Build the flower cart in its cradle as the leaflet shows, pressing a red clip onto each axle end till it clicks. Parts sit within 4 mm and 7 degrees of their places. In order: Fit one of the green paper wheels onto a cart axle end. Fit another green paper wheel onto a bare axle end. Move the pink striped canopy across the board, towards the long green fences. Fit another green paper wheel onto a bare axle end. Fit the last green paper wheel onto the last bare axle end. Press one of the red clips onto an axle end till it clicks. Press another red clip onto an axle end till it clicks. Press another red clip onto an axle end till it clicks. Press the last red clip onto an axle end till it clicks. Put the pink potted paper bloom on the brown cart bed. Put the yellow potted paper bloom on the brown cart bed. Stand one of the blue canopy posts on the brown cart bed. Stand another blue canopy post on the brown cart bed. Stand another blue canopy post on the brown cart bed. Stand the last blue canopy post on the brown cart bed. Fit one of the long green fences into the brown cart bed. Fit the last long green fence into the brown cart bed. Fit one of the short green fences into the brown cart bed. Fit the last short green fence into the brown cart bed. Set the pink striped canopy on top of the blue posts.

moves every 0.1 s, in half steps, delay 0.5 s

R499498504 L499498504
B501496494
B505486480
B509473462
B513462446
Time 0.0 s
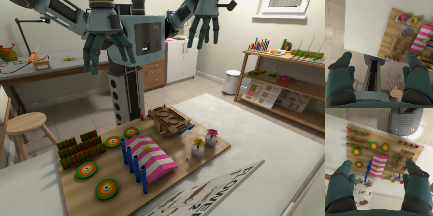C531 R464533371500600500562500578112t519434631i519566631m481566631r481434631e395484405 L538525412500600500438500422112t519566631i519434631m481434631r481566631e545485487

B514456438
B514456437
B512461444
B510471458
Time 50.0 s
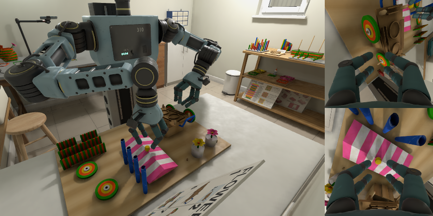C531 R490589353500600500409500541032t518476631i519524631m481524631r481476631e413542358 L521585409452580464421442479024t519520631i519480631m481480631r481519631e570550502

Rt500505500i500494500m500495500r500505500
hold
Rt500505500i500494500
Rt500505500i500494500m500495500r500505500
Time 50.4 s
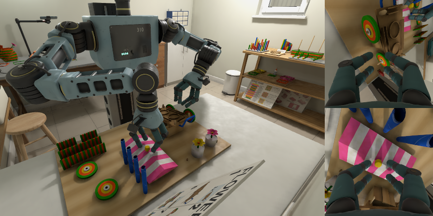C531 R490593354500600500409500541032t518476631i519524631m481524631r481476631e413543358 L521585409452580464421442479024t519520631i519480631m481480631r481519631e570550502

Rt500505500i500494500m500495500r500505500
Rt500505500i500494500
Rt500505500i500494500m500495500r500505500
Rt500501500i500499500m500495500r500505500
hold
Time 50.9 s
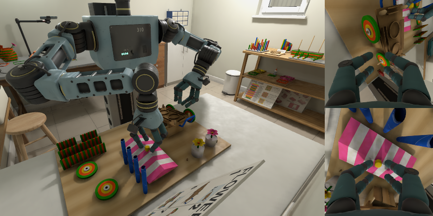C531 R490593353500600500409500541022t518481631i519519631m481520631r481480631e413543358 L521585409452580464421442479024t519520631i519480631m481480631r481519631e570550502

Rm500495500r500505500
Ri500499499m500495500r500505500
Rr500505500
Rm500495500r500505500
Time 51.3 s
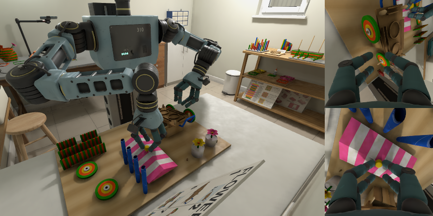C531 R490593353500600500409500541012t518486632i519514632m481515631r481485631e413543358 L521585409452580464421442479024t519520631i519480631m481480631r481519631e570550502

Rt500502499i500498499m500497500r500503500
Rt500506498i500491497m500494497r500506497
Rt500511496i500484493m500487493r500513493
R499496502t500514494i500479490m500482490r500518490
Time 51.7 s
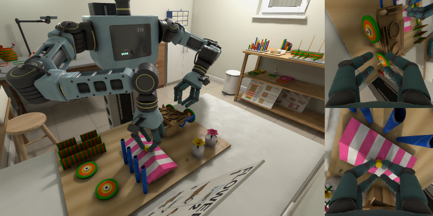C531 R490593353500600500409500541013t518485632i519515632m481510631r481490631e413543358 L521585409452580464421442479024t519520631i519480631m481480631r481519631e570550502

R499478502r500516491
R497458501r500516491
R496438502
R495426504i500479491
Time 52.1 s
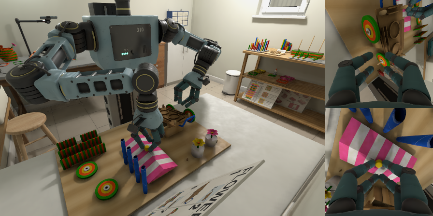C531 R490593353500600500409500541012t518486631i519514631m481507631r481493631e413543358 L521585409452580464421442479024t519520631i519480631m481480631r481519631e570550502

R494422506
R494420506
R492420507e502460492
R491420508e500448491
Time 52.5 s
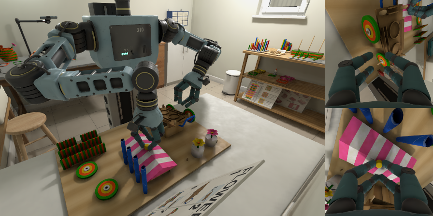C531 R490592353500600500409500541009t518488631i519513631m481505630r481495630e413542358 L521585409452580464421442479024t519520631i519480631m481480631r481519631e570550502

R487420511e493442492
R484422512e492440493
R480422514e487438495
R477424517e485438498 Le499504497
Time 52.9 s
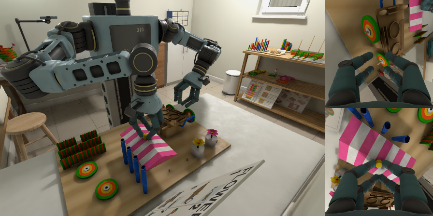C531 R489581354500600500409500541009t518488631i519513631m481506630r481495630e414538357 L521585409452580464421442479024t519520631i519480631m481480631r481519631e570550502

R472426521e479440500
R467430525e476442502
R461438533e468446504
R454448536e459452507
